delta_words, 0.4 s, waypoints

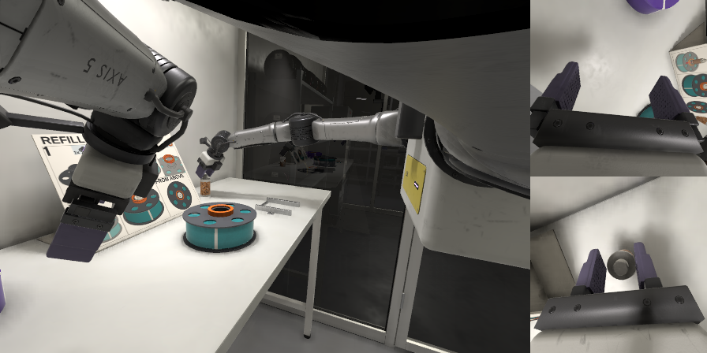R -252 203 1049, -49 81 33, 55 0 84, 40. L -211 113 283, -53 84 10, -37 -34 86, 94. Base. Camera 304, 1 19 98, 100 -4 0

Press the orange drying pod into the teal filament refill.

R down 5 away 1 tipaway 0 close 40 L right 0 B500500500
